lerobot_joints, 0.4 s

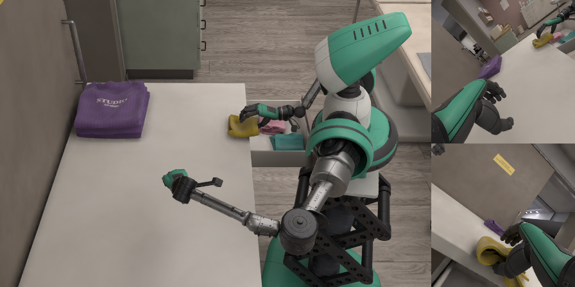R joints 17 85 -71 126 -80 -54 138, 399 -246 839, 72 19 -67, 64 18 75, 50, tips 15 14 124, 21 79 125, 4 80 125, -13 80 121, -28 77 109. L joints 59 78 -52 96 122 -59 -55, 504 313 975, 11 -19 -98, -49 84 -22, 47, tips 15 -16 124, 21 -77 125, 4 -78 125, -13 -78 122, -28 -80 109. Torso joints 253. Base. Camera 134 1310 2139, 19 -72 -67, -97 -26 1
{"right_j1.pos": 16.7, "right_j2.pos": 85.1, "right_j3.pos": -71.1, "right_j4.pos": 126.4, "right_j5.pos": -80.1, "right_j6.pos": -53.5, "right_j7.pos": 138.2, "right_grip.pos": 52, "right_thumb_x.pos": 14.7, "right_thumb_y.pos": 14.4, "right_thumb_z.pos": 124.1, "right_index_x.pos": 21.0, "right_index_y.pos": 79.3, "right_index_z.pos": 125.4, "right_middle_x.pos": 4.0, "right_middle_y.pos": 80.1, "right_middle_z.pos": 125.2, "right_ring_x.pos": -12.5, "right_ring_y.pos": 80.3, "right_ring_z.pos": 121.5, "right_little_x.pos": -27.5, "right_little_y.pos": 76.9, "right_little_z.pos": 109.5, "left_j1.pos": 59.0, "left_j2.pos": 78.1, "left_j3.pos": -51.9, "left_j4.pos": 95.8, "left_j5.pos": 121.6, "left_j6.pos": -58.6, "left_j7.pos": -55.2, "left_grip.pos": 49, "left_thumb_x.pos": 15.0, "left_thumb_y.pos": -15.8, "left_thumb_z.pos": 124.3, "left_index_x.pos": 21.3, "left_index_y.pos": -77.3, "left_index_z.pos": 125.4, "left_middle_x.pos": 4.0, "left_middle_y.pos": -77.6, "left_middle_z.pos": 125.2, "left_ring_x.pos": -12.7, "left_ring_y.pos": -77.5, "left_ring_z.pos": 121.7, "left_little_x.pos": -28.0, "left_little_y.pos": -80.2, "left_little_z.pos": 109.1, "t1.pos": 253.4, "forward.pos": 0.0, "left.pos": 0.0, "turn_left.pos": 0.0}

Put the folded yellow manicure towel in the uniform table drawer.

{"right_j1.pos": 16.4, "right_j2.pos": 85.2, "right_j3.pos": -71.3, "right_j4.pos": 126.3, "right_j5.pos": -80.6, "right_j6.pos": -53.9, "right_j7.pos": 138.5, "right_grip.pos": 38, "right_thumb_x.pos": 14.7, "right_thumb_y.pos": 20.7, "right_thumb_z.pos": 124.2, "right_index_x.pos": 20.9, "right_index_y.pos": 71.2, "right_index_z.pos": 125.5, "right_middle_x.pos": 4.1, "right_middle_y.pos": 71.9, "right_middle_z.pos": 125.1, "right_ring_x.pos": -12.5, "right_ring_y.pos": 72.2, "right_ring_z.pos": 121.5, "right_little_x.pos": -27.6, "right_little_y.pos": 69.9, "right_little_z.pos": 109.5, "left_j1.pos": 59.0, "left_j2.pos": 78.1, "left_j3.pos": -51.9, "left_j4.pos": 95.8, "left_j5.pos": 121.6, "left_j6.pos": -58.6, "left_j7.pos": -55.2, "left_grip.pos": 49, "left_thumb_x.pos": 14.9, "left_thumb_y.pos": -16.0, "left_thumb_z.pos": 124.3, "left_index_x.pos": 21.3, "left_index_y.pos": -78.0, "left_index_z.pos": 125.2, "left_middle_x.pos": 3.7, "left_middle_y.pos": -77.7, "left_middle_z.pos": 125.1, "left_ring_x.pos": -12.6, "left_ring_y.pos": -77.6, "left_ring_z.pos": 121.4, "left_little_x.pos": -27.7, "left_little_y.pos": -80.8, "left_little_z.pos": 109.9, "t1.pos": 253.4, "forward.pos": 0.1, "left.pos": 0.0, "turn_left.pos": 0.0}
